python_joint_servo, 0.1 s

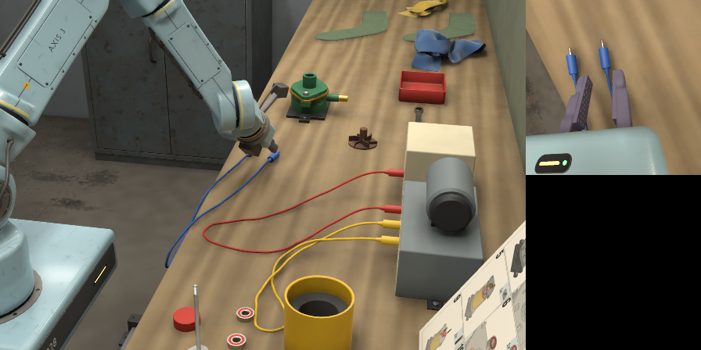R joints -73 46 -28 111 117 41 38, 396 508 909, 23 67 -70, 95 -32 0, 26. Torso joints 537. Base. Camera 646 -799 1551, -18 87 -47, 98 20 0
arm.servo_j([-1.270, 0.811, -0.491, 1.945, 2.044, 0.712, 0.657])
arm.gripper.move(0.026)
torso.move(0.537)
base.move(0.000, 0.000, 0.000)

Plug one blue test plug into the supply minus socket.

arm.servo_j([-1.266, 0.859, -0.476, 1.886, 2.049, 0.701, 0.675])
